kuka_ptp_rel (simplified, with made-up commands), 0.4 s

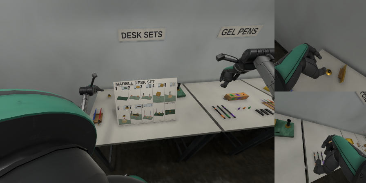R joints 81 -5 -21 26 14 -68 9, 728 -93 267, 0 -1 -100, 100 9 0, 26, tips 16 19 107, 16 76 108, 6 43 75, -10 40 66, -22 39 60. L joints -1 15 47 104 4 -57 69, 394 648 126, 71 5 -70, 8 -100 0, 18, tips 15 -24 124, 16 -70 125, 7 -43 74, -10 -40 66, -22 -39 60. Torso joints 361. Base. Head 35 38. Camera 83 49 580, 63 45 -63, 57 -82 -2

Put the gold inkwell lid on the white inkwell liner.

R: PTP_REL {A1 -0.23, A2 0.17, A3 0.03, A4 0.51, A5 0.04, A6 -0.23, A7 -0.03}
R: GRIP(26.8)
L: PTP_REL {A1 -3.84, A2 5.45, A3 -3.21, A4 -11.66, A5 17.83, A6 12.20, A7 -12.76}
L: GRIP(17.9)
